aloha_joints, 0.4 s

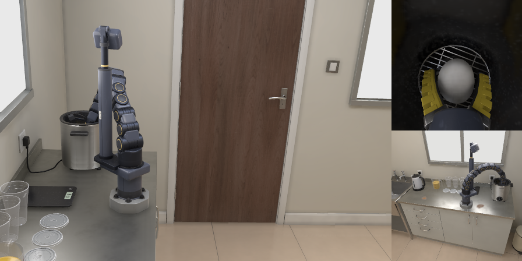R joints -75 17 10 22 20 14 74, 93 456 116, -37 21 -91, 50 87 0, 67. Camera -1114 -1253 953, 72 60 -35, 65 -76 6
[-1.314, 0.300, 0.172, 0.384, 0.347, 0.238, 1.293, 0.76]

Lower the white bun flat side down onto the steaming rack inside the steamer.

[-1.314, 0.300, 0.171, 0.384, 0.347, 0.238, 1.294, 0.84]
